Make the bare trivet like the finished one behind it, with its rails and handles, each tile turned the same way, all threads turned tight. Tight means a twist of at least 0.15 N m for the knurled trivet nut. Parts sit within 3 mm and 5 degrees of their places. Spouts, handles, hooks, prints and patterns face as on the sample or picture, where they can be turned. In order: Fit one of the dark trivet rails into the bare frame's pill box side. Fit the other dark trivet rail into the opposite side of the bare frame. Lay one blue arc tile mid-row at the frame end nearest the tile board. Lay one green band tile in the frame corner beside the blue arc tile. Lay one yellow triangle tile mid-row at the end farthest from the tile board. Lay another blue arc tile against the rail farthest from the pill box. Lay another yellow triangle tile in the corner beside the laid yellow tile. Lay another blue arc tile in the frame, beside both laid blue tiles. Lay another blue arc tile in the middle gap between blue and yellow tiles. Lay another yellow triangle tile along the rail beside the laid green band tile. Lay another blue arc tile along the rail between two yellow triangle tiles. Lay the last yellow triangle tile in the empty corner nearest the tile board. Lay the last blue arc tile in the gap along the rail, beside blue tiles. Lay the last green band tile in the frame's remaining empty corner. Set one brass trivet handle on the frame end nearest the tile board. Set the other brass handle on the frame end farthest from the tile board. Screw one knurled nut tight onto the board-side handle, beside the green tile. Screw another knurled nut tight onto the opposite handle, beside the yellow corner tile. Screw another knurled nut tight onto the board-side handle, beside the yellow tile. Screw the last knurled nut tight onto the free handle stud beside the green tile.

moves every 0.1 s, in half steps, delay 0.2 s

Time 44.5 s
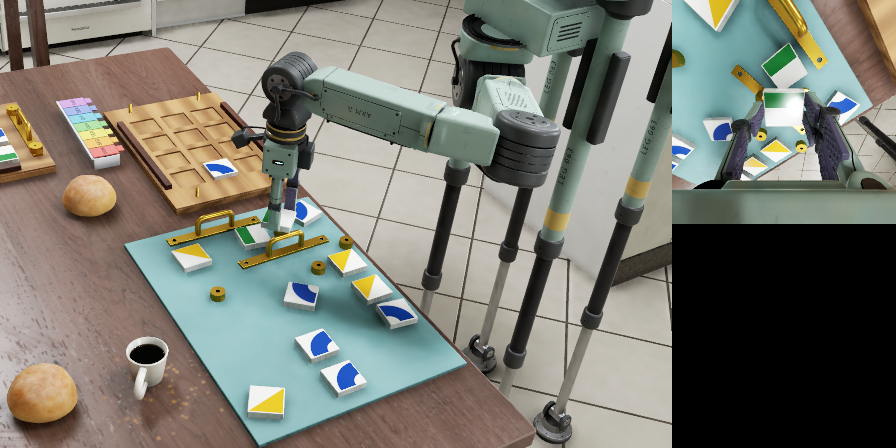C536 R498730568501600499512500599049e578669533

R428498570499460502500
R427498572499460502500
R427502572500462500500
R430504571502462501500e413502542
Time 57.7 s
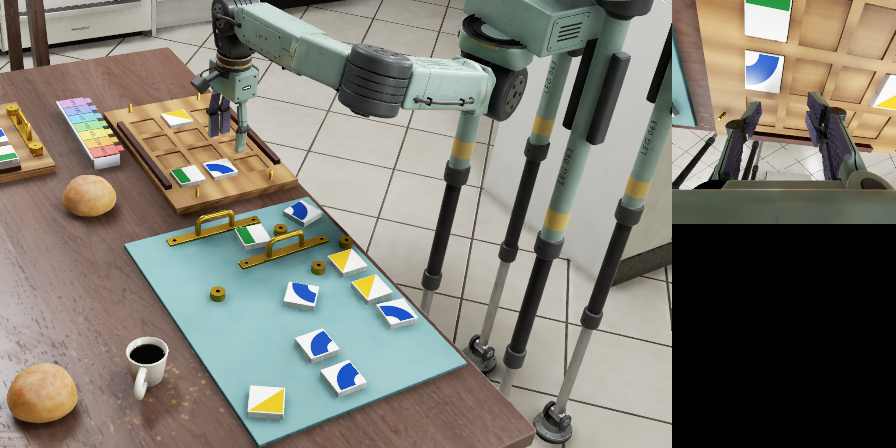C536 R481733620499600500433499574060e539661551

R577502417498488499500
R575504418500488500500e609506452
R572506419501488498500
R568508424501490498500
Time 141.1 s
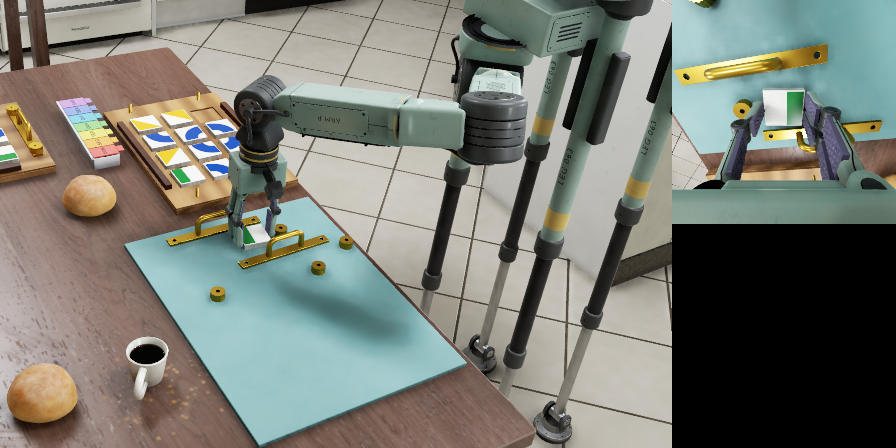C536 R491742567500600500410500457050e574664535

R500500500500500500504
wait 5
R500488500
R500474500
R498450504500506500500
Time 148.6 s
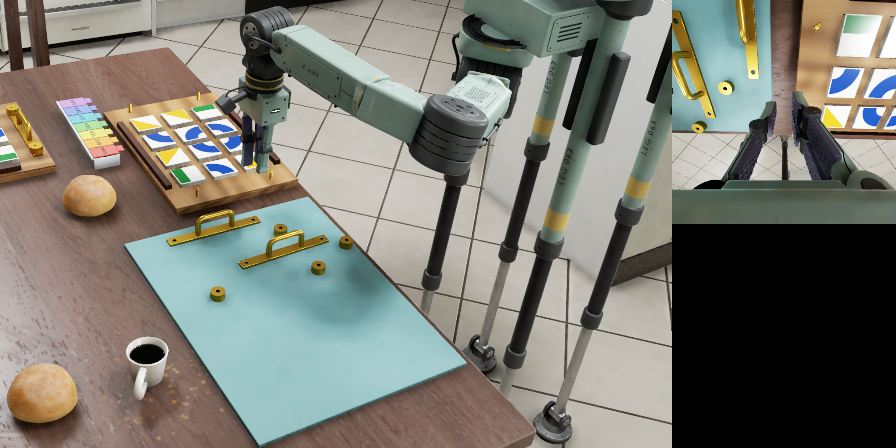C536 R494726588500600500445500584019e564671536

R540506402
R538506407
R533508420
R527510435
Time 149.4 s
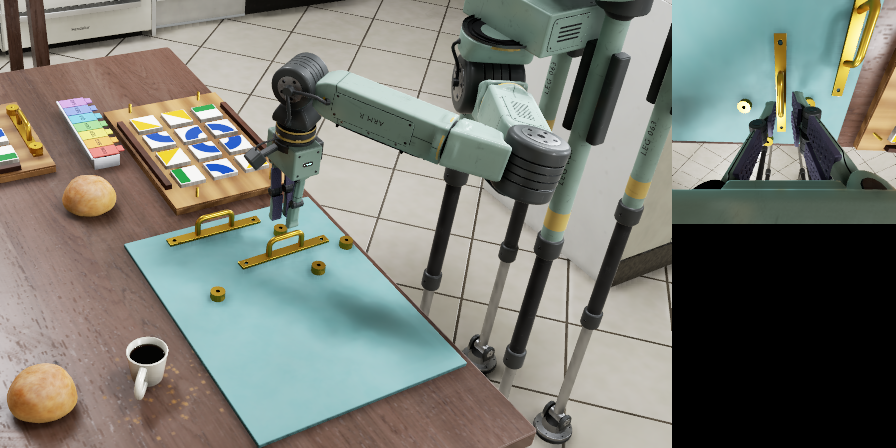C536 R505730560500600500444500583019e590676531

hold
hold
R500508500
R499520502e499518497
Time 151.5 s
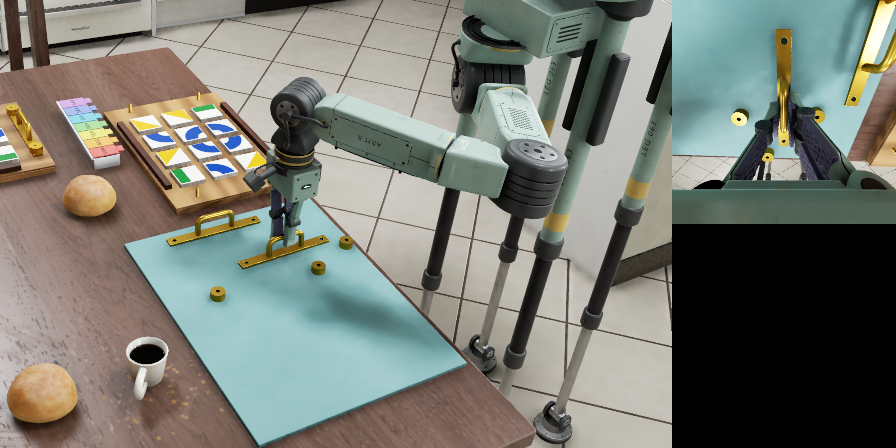C536 R505738560500600500444500583009e590681531

R500488500
R499474502
R491454516
R481442535
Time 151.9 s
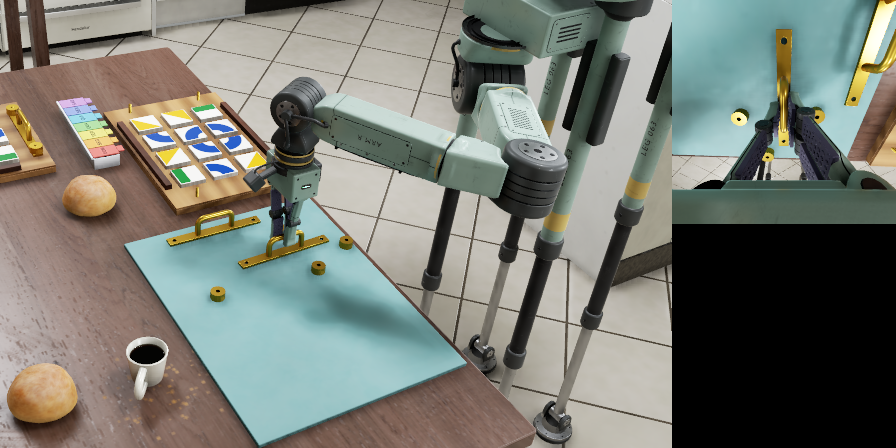C536 R505736560500600500444500583009e590680531

R464444561500502500500
R451460582
R444478594500502500500
R444488600500502500500
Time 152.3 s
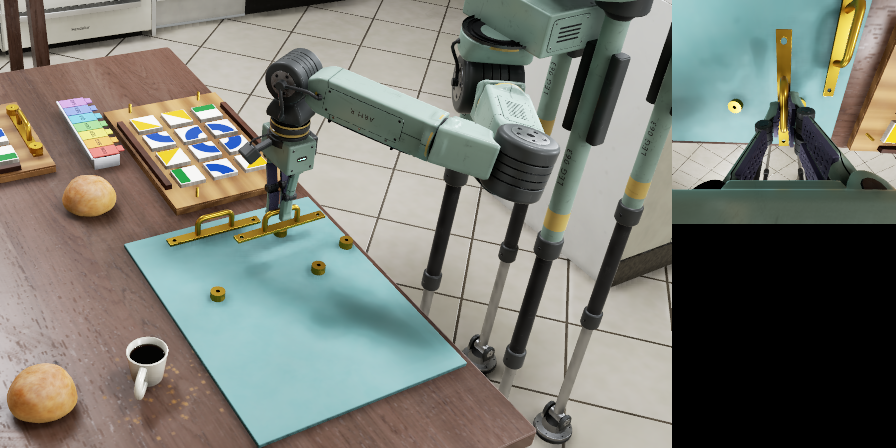C536 R499726571500600500445500583009e579674532

R445498596502504501500
R447504593e408500529
R454508581
R462510567499502502500
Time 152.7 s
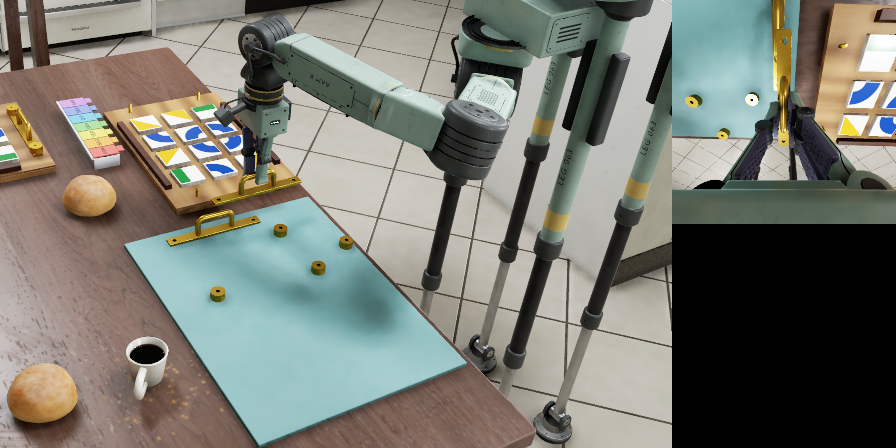C536 R488725589501600500446500584009e559671538

R474512548
R484514528
R494510510
R498506504
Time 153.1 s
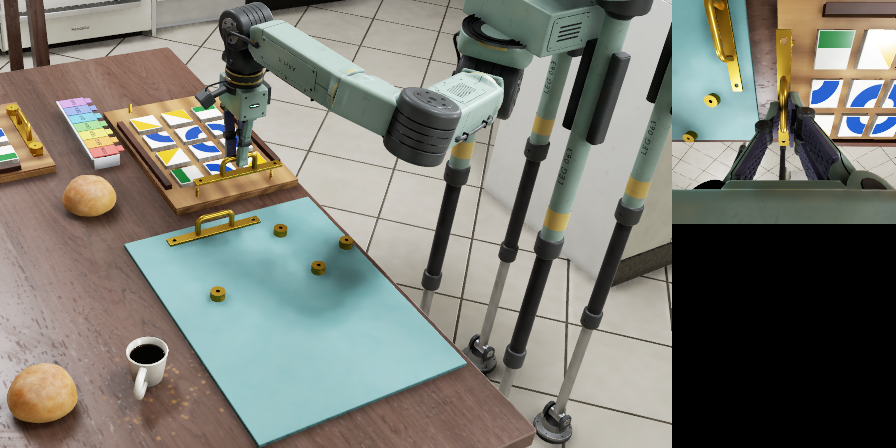C536 R481728602500600499447501585009e548671542

R500502500
hold
hold
hold
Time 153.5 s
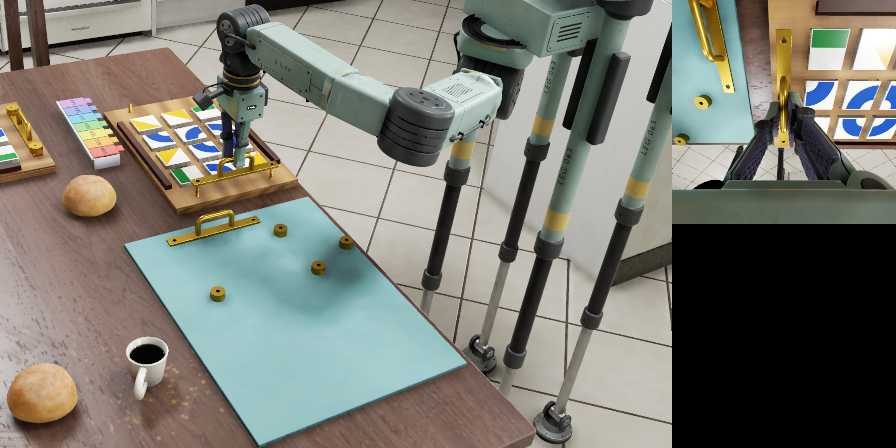C536 R480729602500600500447500585009e548671542

hold
R500502500
R500506500
R500510500
R500510500
R500510500
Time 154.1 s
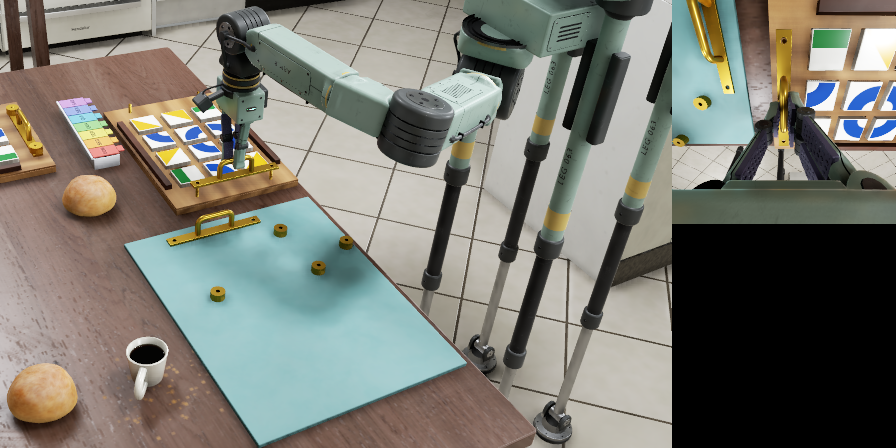C536 R480730602500600500447500585009e548672542

R500510500
R500510500
R500510500
R502510501
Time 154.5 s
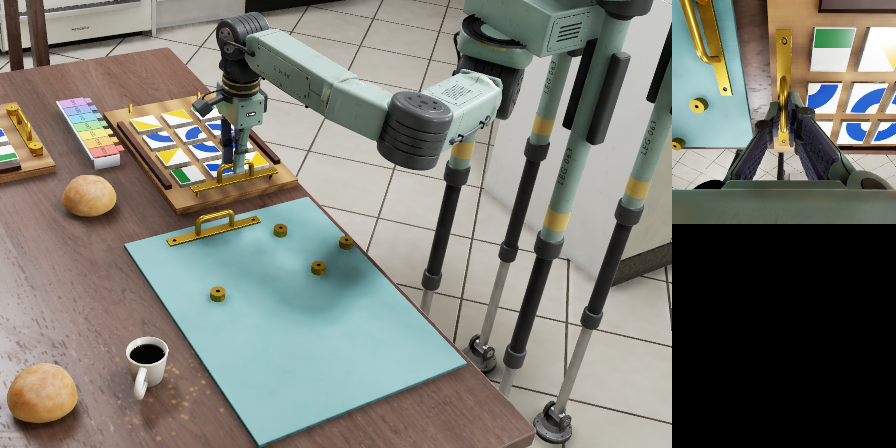C536 R480733602500600500447500585009e548673542

R502510501
R500510500
R500510500
R500506500
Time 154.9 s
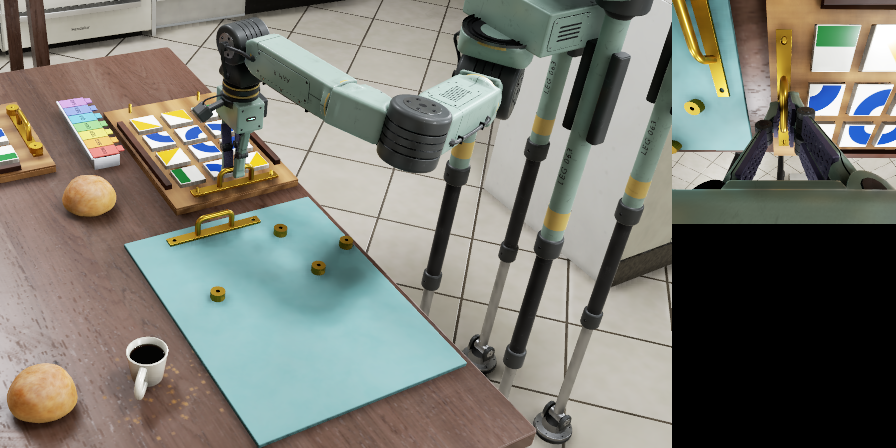C536 R480735602500600500447500585009e548674542

R500502500
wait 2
R500500500500500500510
R500500500500500500509
hold
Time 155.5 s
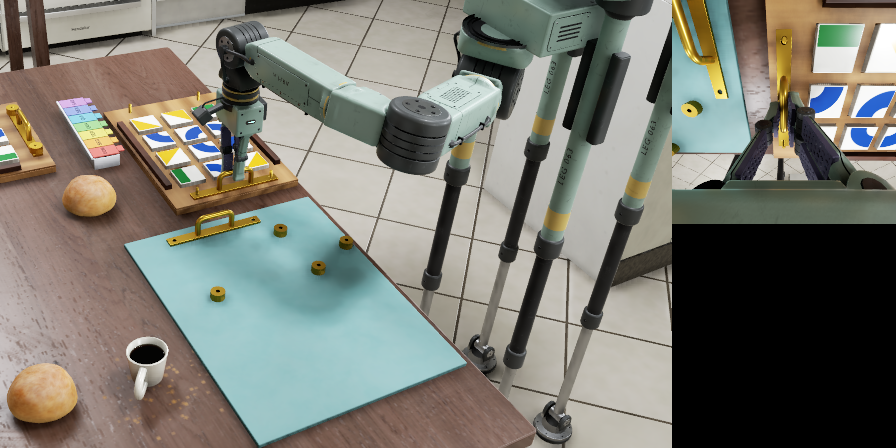C536 R480736602500600500447500585009e548675542

hold
hold
hold
R500494500
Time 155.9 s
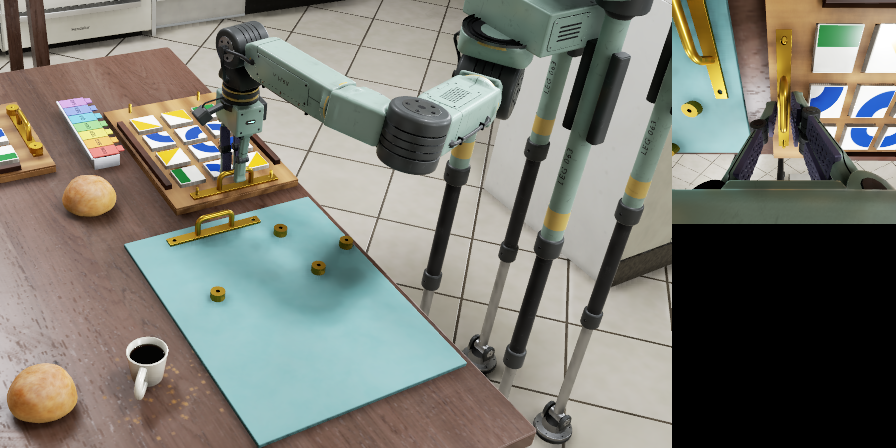C536 R480736602500600500447500585018e548675542

R500484500
R500470496
R498460488
R494460467
R486472438
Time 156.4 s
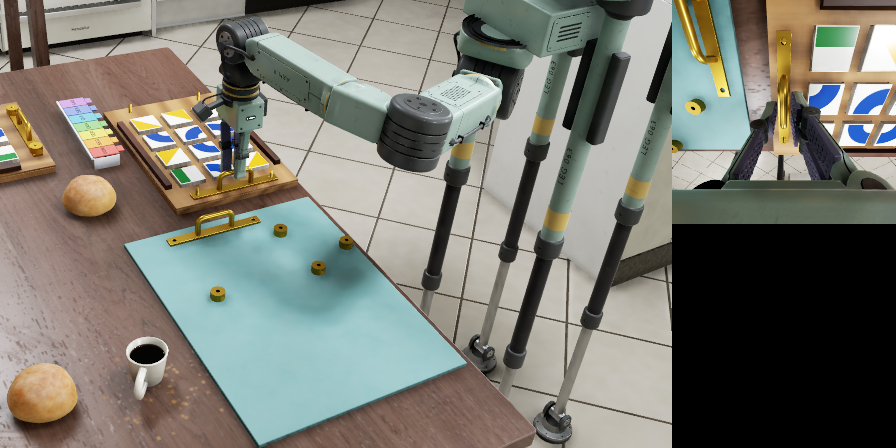C536 R480730601500600500447500585018e548672542

R482486413
R480496401
R479502403
R483506415e520516489
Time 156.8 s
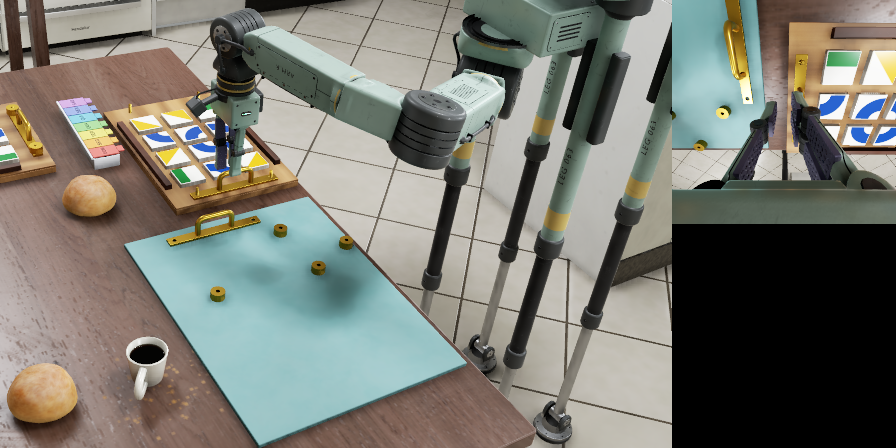C536 R477726585500600500447500585018e555672539

R488512435
R493516460
R496514479
R497510492
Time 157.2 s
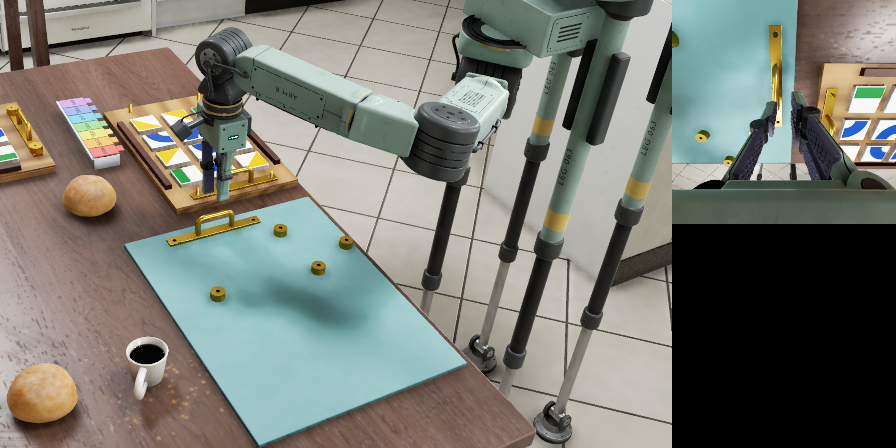C536 R475728572500600500447500585018e558675537

hold
hold
hold
R500508500
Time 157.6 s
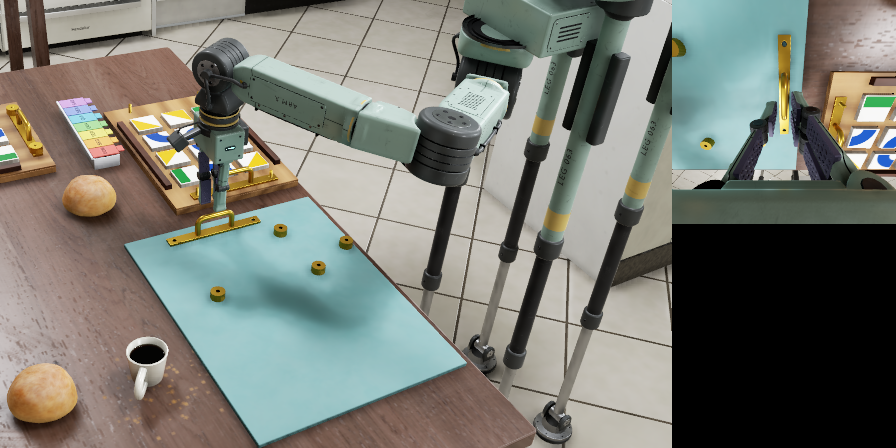C536 R474730570500600500447500585018e558675537

R500518500
R500532500
R500538500
R500532500
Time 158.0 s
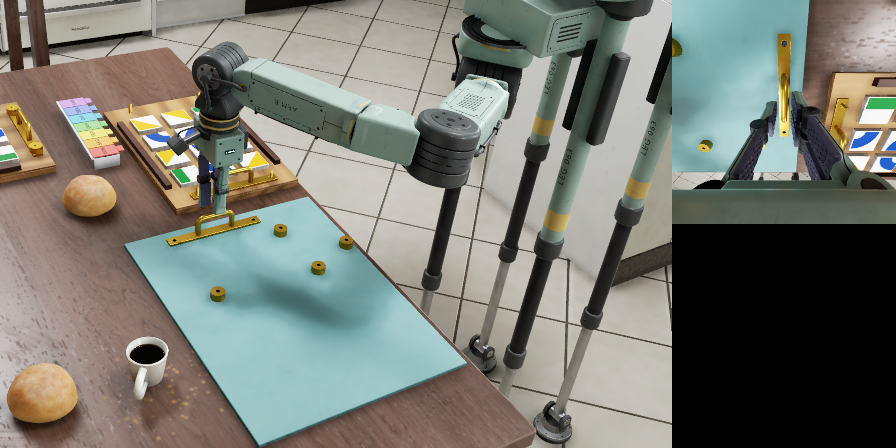C536 R474734570500600500447500585018e558677537

R500520500
hold
hold
R499500502
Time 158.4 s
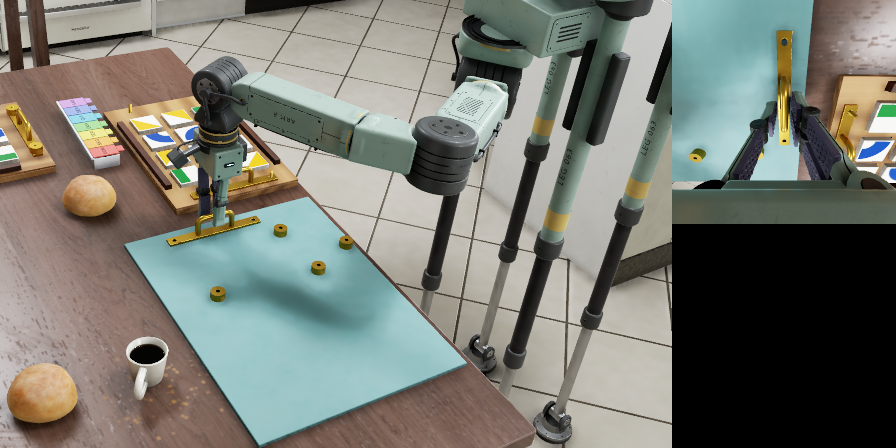C536 R474738570500600500447500585018e558679536

R499500502500500500482
hold
hold
hold
hold
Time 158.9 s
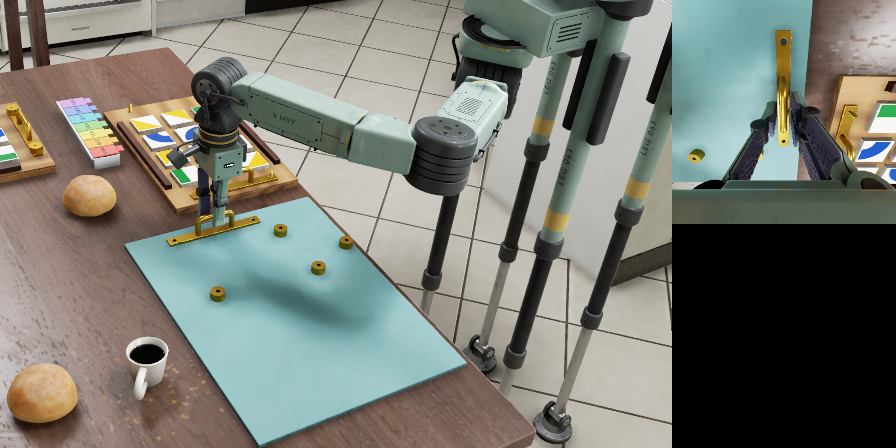C536 R474738570500600500447500585010e558679536

hold
hold
hold
hold
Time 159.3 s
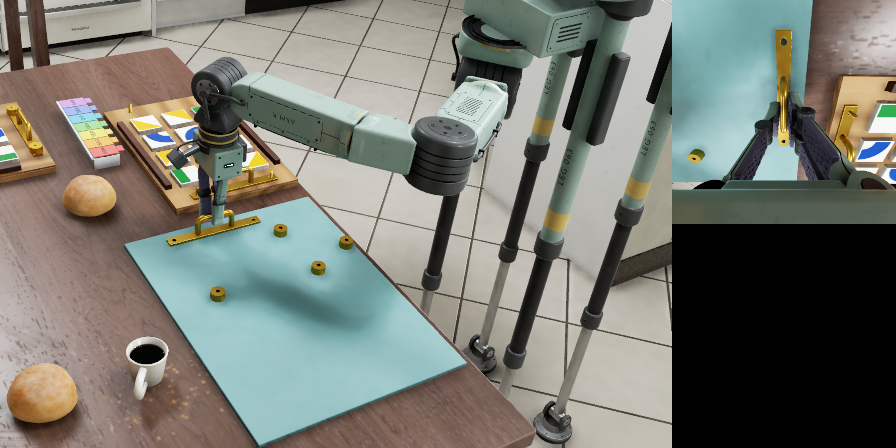C536 R474738570500600500447500585009e558679536

hold
hold
hold
R500488500
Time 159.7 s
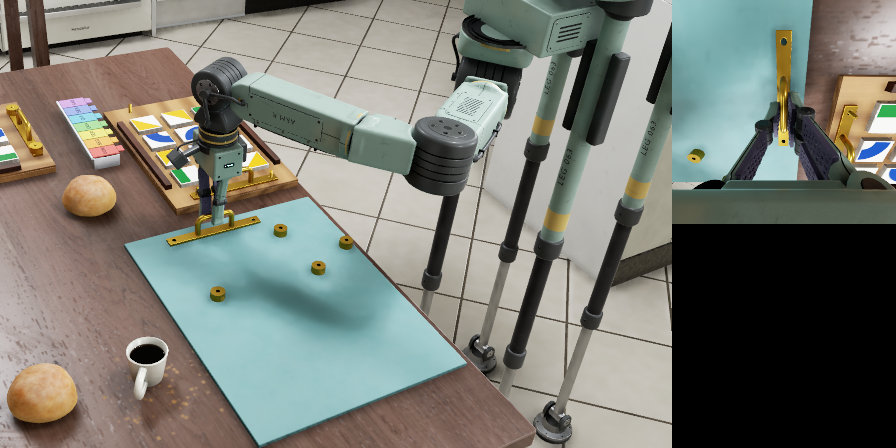C536 R474738570500600500447500585009e558679536

R499474502
R497450514
R492434531
R479430561
R470446583
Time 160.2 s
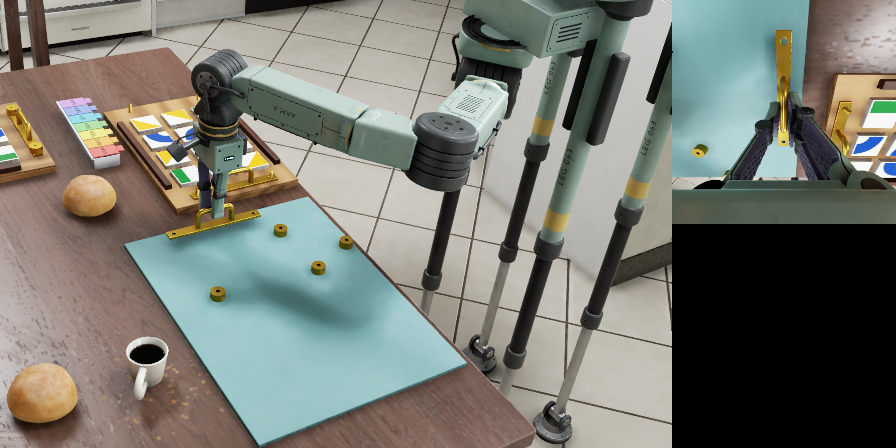C536 R473729573500600500447500585009e556674538

R465468600
R463484606
R463494610e423498551
R463498606
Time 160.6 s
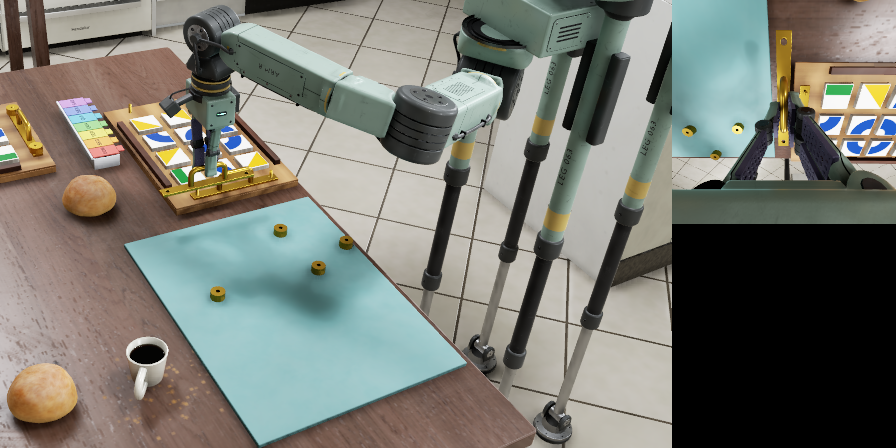C536 R468722589500600500447500585009e543669546

R462500608
R462498610
R463498610
R465498607
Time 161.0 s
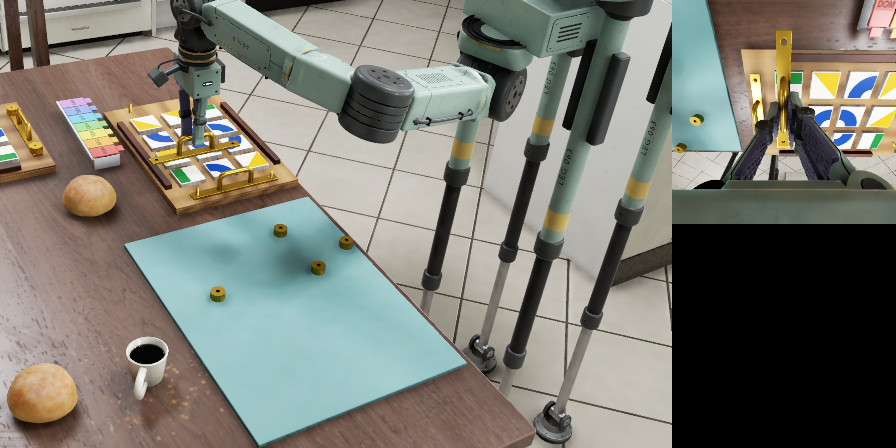C536 R458722614501600500447501585009e528669558

R463500606
R462502608
R463504606
R463506610
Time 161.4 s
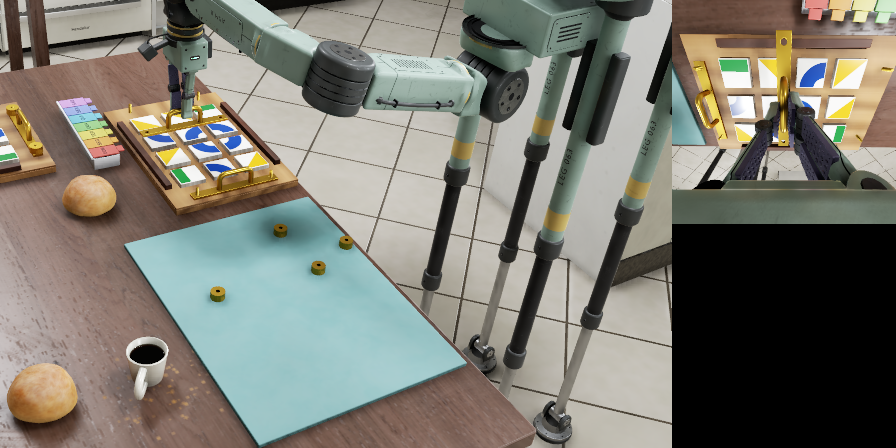C536 R451722634501600500447501585009e515668574

R464508604
R465510600
R469514591
R475516572
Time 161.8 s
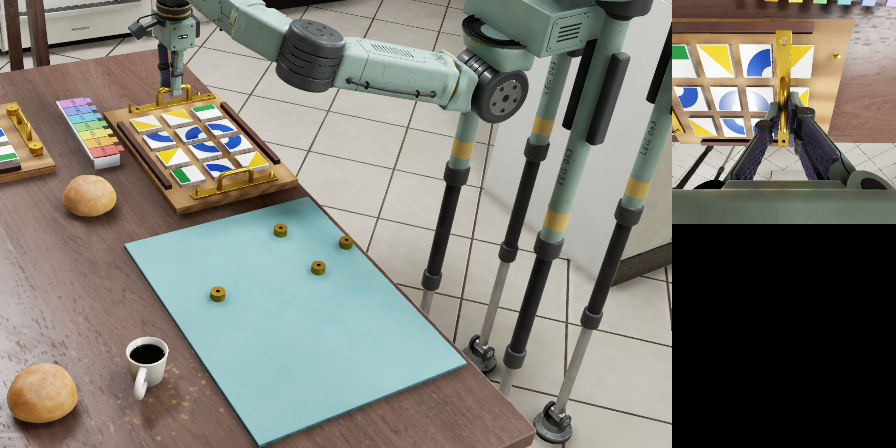C536 R442724658501600500447501585009e505670594

R482518549
R489520526
R496514509
R499506502
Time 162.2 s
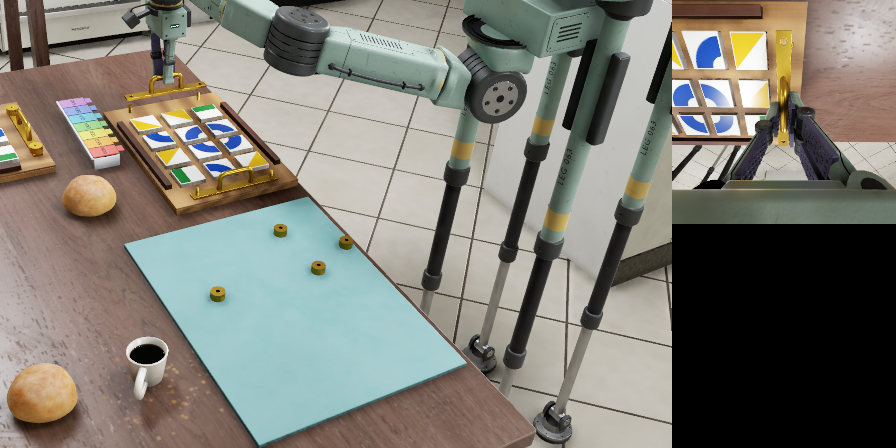C536 R439727669500600500447501585009e502672606

R500500500
hold
hold
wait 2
R500502500
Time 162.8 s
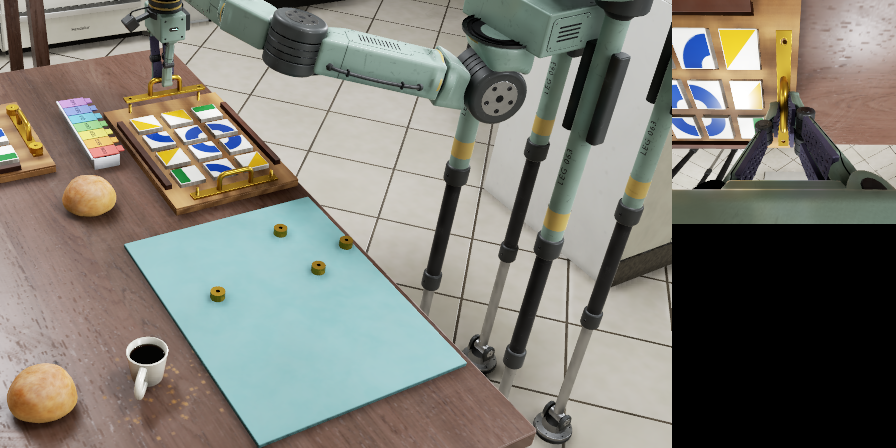C536 R438729670500600500447500585009e502673606

R499506502
R499510502
R499510502
R500510500
R501510498
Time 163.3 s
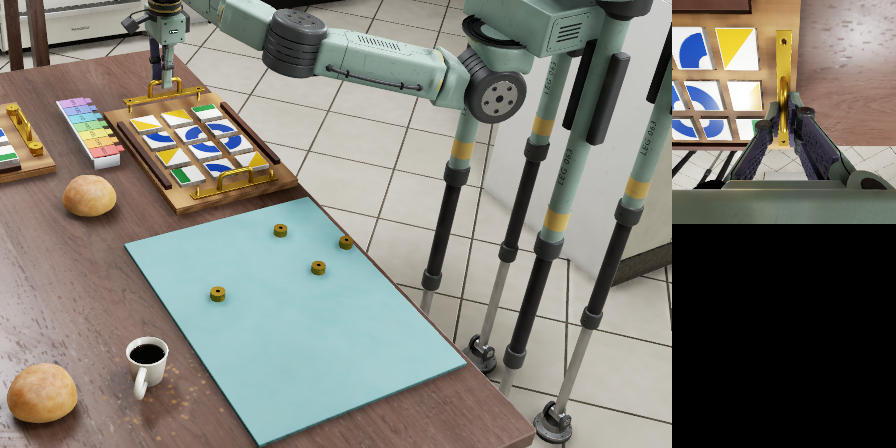C536 R438731670500600500447500585009e501674606

R501510498
R500510500
R500510500
R500510500
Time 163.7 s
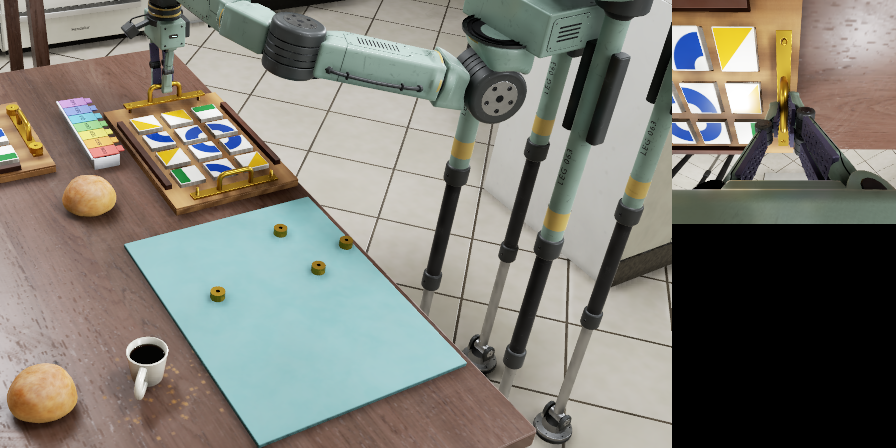C536 R438733670500600500447500585009e501675606

R500510500
R500510500
R502506501
R502502501
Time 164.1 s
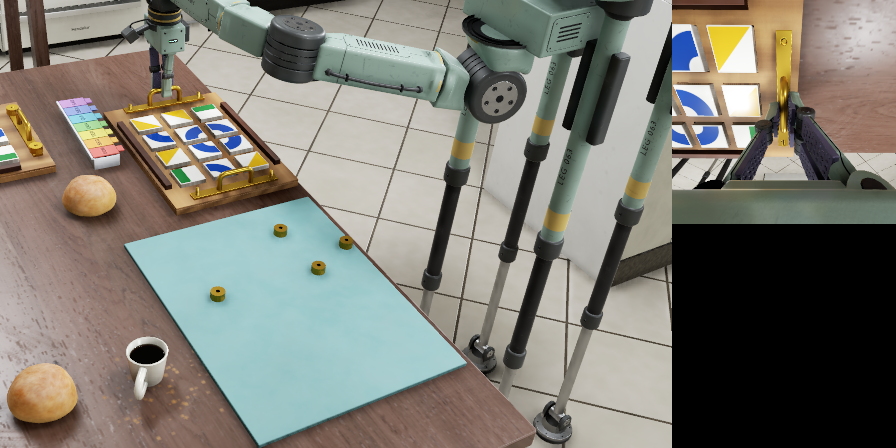C536 R438735670500600500447500585009e501676605

hold
hold
R500502500500500500510
R500502500500500500509
hold
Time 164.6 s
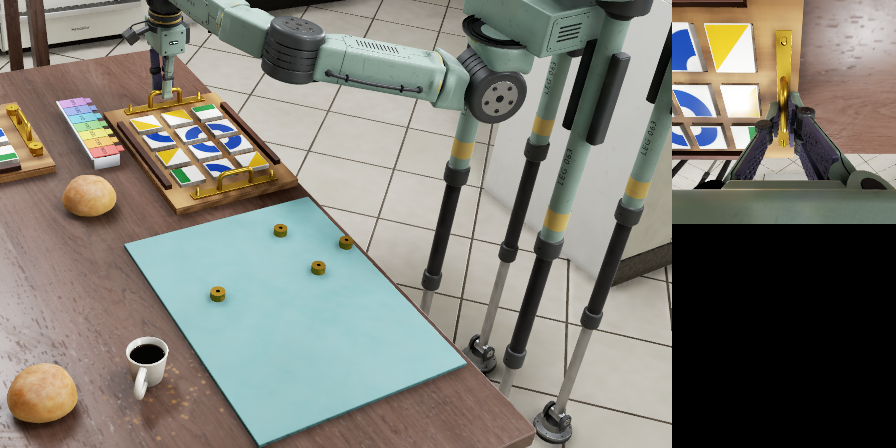C536 R438736670500600500447500585010e501676605

hold
R500498500
R500488500
R501474498
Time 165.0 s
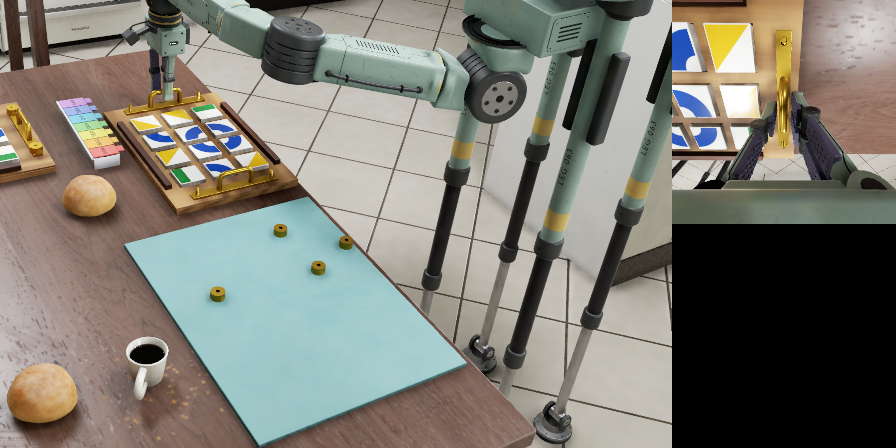C536 R438736670500600500447500585018e501676605

R506464492
R513462479500498500500
R528472453500490500500
R544482429500482500516e526488411
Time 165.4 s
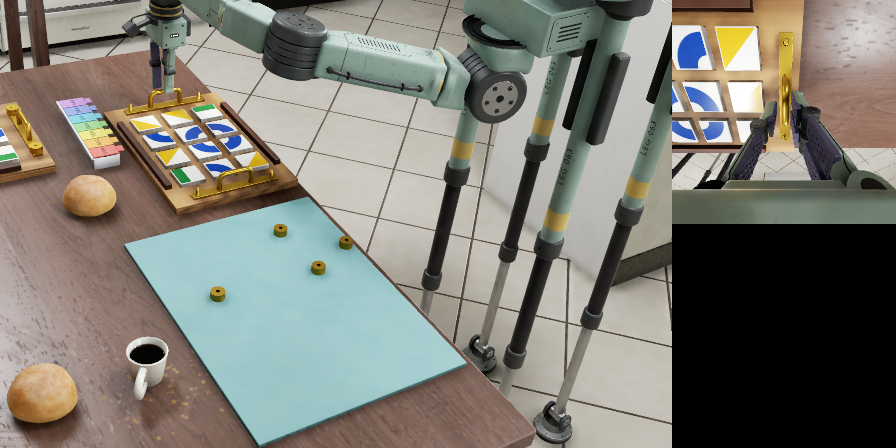C536 R440729667500600500447500585018e502673603

R555490412500474500500
R560492406501470498500
R565494399501468498500
R564496401501468498500
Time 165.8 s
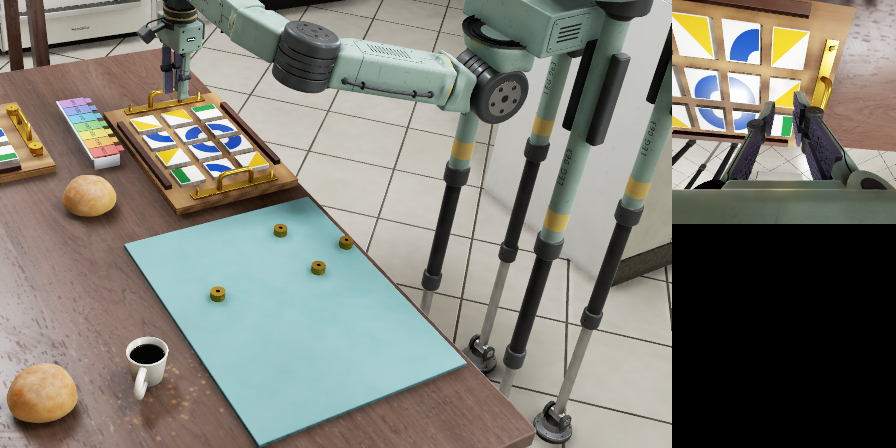C536 R452726650499600500432499573034e509670583

R564498401499468497500
R564498403499468497500
R562500402499468497500
R563500398501466498500e582496417
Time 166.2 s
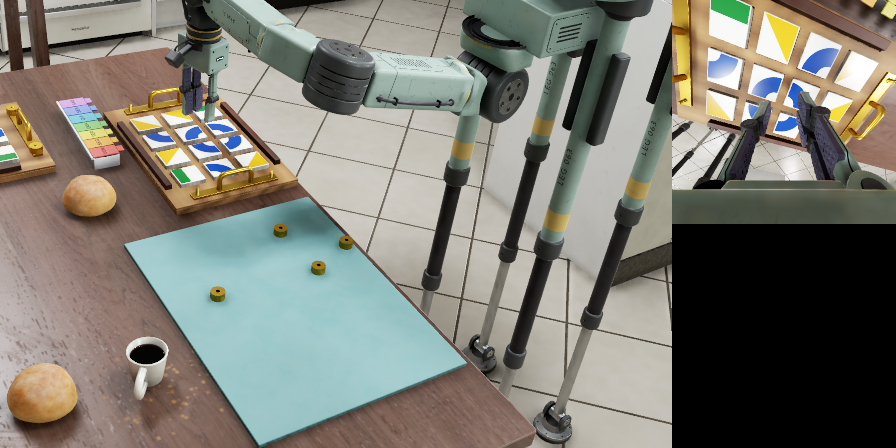C536 R465726630499600500417499556034e523667564

R565500399501466498500e586500423
R564502403501468498500
R561506404499468497500
R563506400499468497500
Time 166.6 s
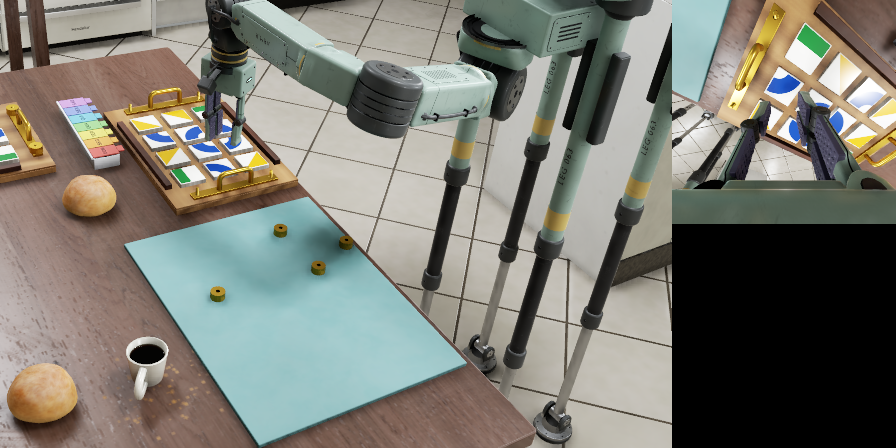C536 R477726612499600500408499538034e541666548

R564508401498468499500
R564512401500468500500
R560518406501468498500e601512464
R557522409499470497500e596516470
